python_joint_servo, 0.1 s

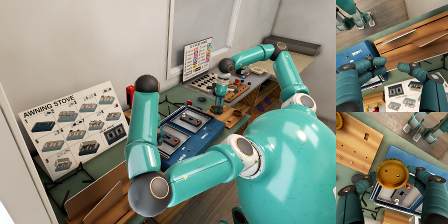R joints 146 69 -97 121 -65 79 128, 418 -121 149, 0 0 -100, -63 77 0, 64, tips 0 -41 145, 12 40 146, -12 40 146. L joints 144 120 -83 125 -62 110 115, 331 391 224, 0 0 -100, 25 97 0, 20, tips 0 19 129, 12 -18 131, -12 -18 131. Torso joints 347. Base. Camera -137 725 752, 62 -56 -55, -64 -76 5
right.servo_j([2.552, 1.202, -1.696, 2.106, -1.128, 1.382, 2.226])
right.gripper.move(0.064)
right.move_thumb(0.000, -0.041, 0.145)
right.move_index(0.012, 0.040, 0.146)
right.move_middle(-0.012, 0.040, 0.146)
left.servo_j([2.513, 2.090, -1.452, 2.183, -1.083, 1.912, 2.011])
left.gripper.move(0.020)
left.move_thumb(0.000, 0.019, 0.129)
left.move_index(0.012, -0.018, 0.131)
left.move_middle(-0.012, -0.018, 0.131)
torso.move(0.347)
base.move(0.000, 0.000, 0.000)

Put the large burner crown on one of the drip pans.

right.servo_j([2.549, 1.042, -1.664, 2.013, -1.117, 1.364, 2.287])
right.gripper.move(0.049)
right.move_thumb(0.000, -0.024, 0.142)
right.move_index(0.012, 0.025, 0.144)
right.move_middle(-0.012, 0.025, 0.145)
left.servo_j([2.513, 2.091, -1.453, 2.183, -1.083, 1.912, 2.009])
left.gripper.move(0.021)
left.move_index(0.012, -0.019, 0.131)
left.move_middle(-0.012, -0.019, 0.131)
